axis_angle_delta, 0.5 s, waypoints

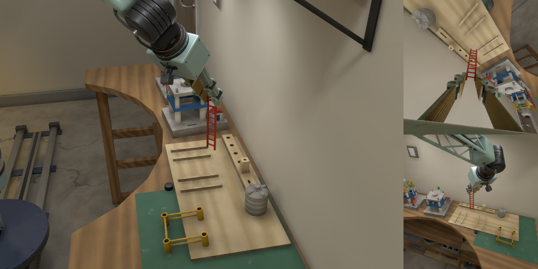R 879 -420 244, 47 39 -80, -66 75 -2, 31. Camera 662 -1455 772, 16 84 -53, 98 -19 -1

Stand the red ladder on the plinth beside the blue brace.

position: -1.4 14.1 -1.7; rotation: 0.06 0.00 1.00 38.2; gripper: 2.0
